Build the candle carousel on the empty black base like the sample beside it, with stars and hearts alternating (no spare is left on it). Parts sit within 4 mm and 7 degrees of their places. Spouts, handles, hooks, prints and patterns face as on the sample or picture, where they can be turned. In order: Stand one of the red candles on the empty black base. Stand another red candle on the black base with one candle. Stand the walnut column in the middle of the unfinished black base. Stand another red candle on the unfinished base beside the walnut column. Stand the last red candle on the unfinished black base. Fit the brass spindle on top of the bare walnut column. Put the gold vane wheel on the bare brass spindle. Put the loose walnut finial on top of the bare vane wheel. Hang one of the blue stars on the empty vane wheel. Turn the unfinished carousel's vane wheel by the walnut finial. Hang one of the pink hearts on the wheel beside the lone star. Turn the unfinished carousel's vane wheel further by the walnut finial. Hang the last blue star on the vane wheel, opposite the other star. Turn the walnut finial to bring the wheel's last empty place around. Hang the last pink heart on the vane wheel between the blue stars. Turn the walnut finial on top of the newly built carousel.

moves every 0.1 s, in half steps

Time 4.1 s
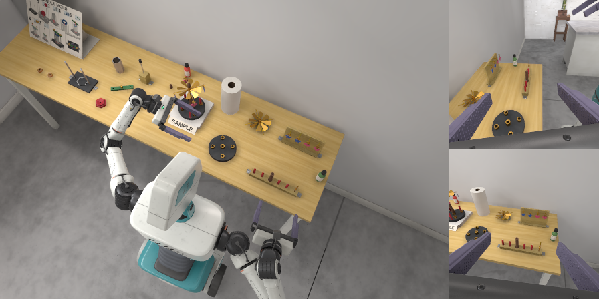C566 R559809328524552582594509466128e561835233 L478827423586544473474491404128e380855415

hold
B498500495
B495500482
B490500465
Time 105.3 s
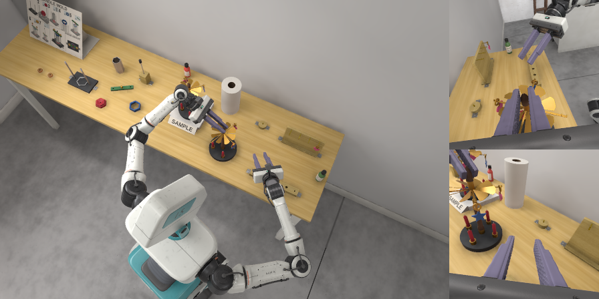C566 R555870410487553584599501515039e582848281 L512853433574557464456501410016e407855424

R614508507499528499500 L501500501499464499500
R613508508500528500500e502494496 L500500503499464499500
R614510510500530500500 L500502503500466500500
R613510511501530499500 L500502503499466501500
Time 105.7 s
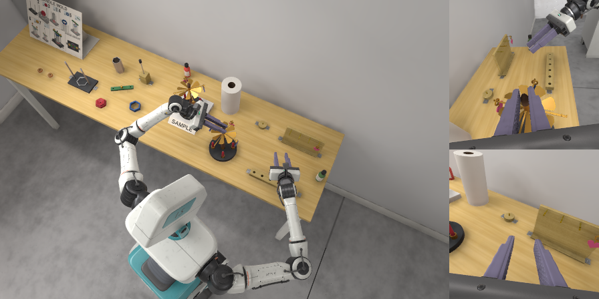C566 R581872411506553584600501493039e582848280 L512853434582556487483501401016e396854421

R611512513501530499500 L500502503499464501500
R611512513499530499500 L500502503500464500500
R610512514499530499500 L500502503500464500500
R608514518501530499500 L500502503499464501500
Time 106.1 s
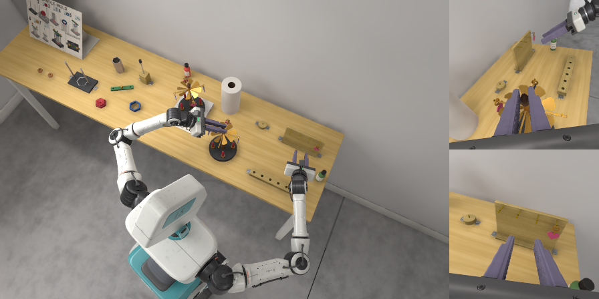C566 R606874414525553581596500470039e581848286 L512853434582556510511501401016e391852420

R596518522501526499500 L500502503499464501500
R577520526500522500500 L500502503497464500500
R550520532500514500500 L500502503497464500500
R527524537500506497500 L500502503500464500500
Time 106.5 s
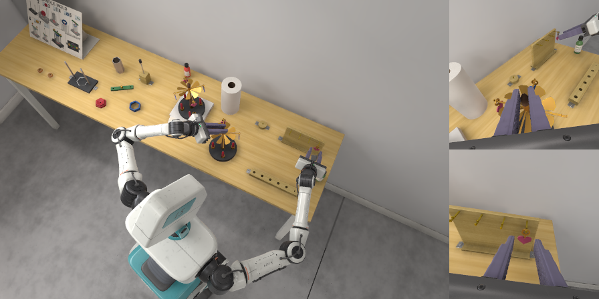C566 R623879420537553576590501456039e577849296 L512853435576556532538500408016e395852421

R516524534 L498502504500464500500
R512518527 L498502504499466501500
R507510516 L500502503499470501500
R500502506 L500502503500476500500
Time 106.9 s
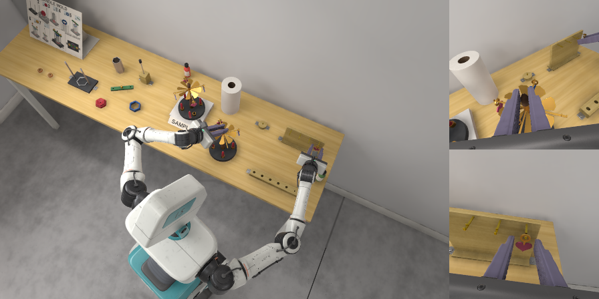C566 R626883425538553576589500455039e574849304 L511853436565556551561501421016e407853424

L500500500500486500500
hold
hold
hold
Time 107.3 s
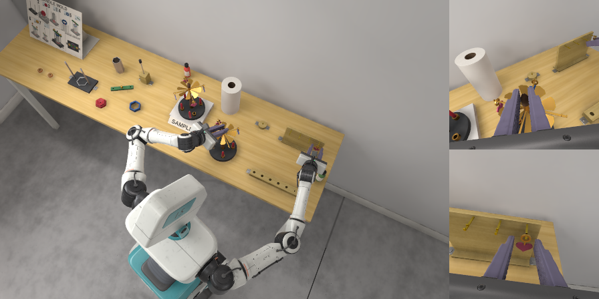C566 R626883425538553576589500455039e574849304 L511853436562556555566501425016e410854424

hold
hold
hold
hold
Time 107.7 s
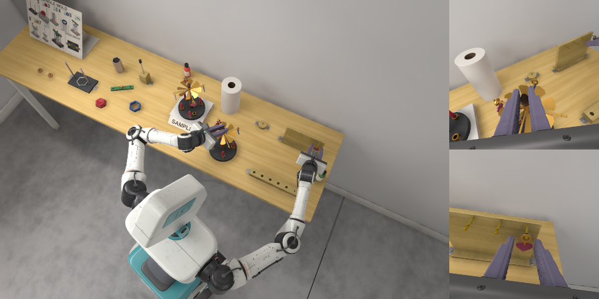C566 R626883425538553576589500455039e574849304 L511853436562556555566501425016e410854424

hold
hold
hold
hold
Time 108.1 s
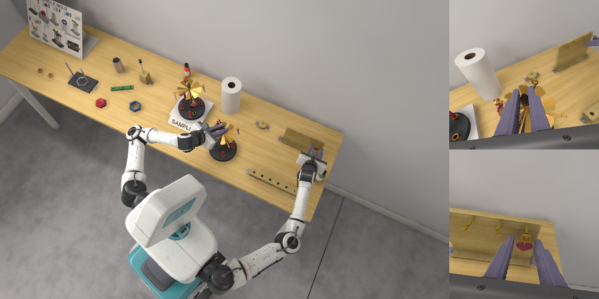C566 R626883425538553576589500455039e574849304 L511853436562556555566501425016e410854424

hold
hold
hold
hold
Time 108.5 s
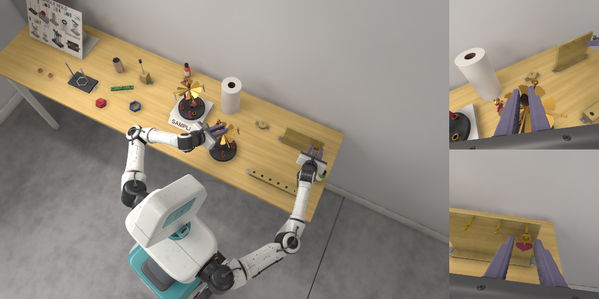C566 R626883425538553576589500455039e574849304 L511853436562556555566501425016e410854424

hold
hold
hold
R500500500500500500483
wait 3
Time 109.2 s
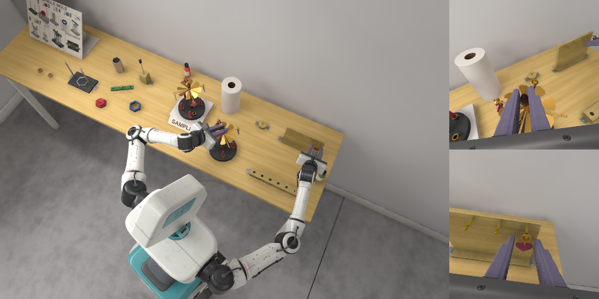C566 R626883425538553576589500455030e574849304 L511853436562556555566501425016e410854424

hold
hold
R500498500
R500492500
R497490494
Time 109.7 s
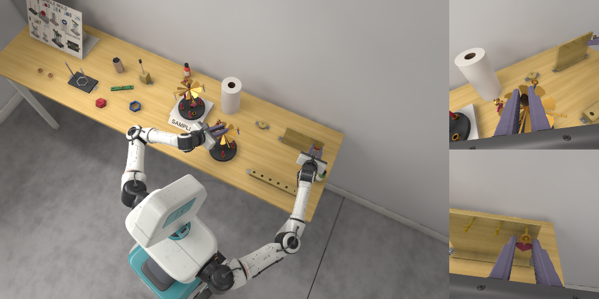C566 R626882425538553576589500455030e574849304 L511853436562556555566501425016e410854424

R491494481
R481498471500498500500
R468498470499494501500e520500451
R446496469500488503500e521500447
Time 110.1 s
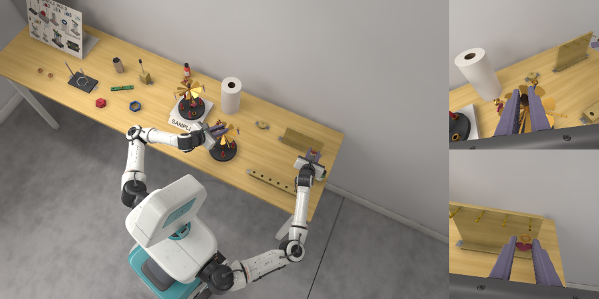C566 R620881419536553577591500458030e577849296 L511853436562556555566501425016e410854424

R419492473500480500500e518504444
R400492476500476500500e514504451
R392488482499476501500
R389488485499476501500
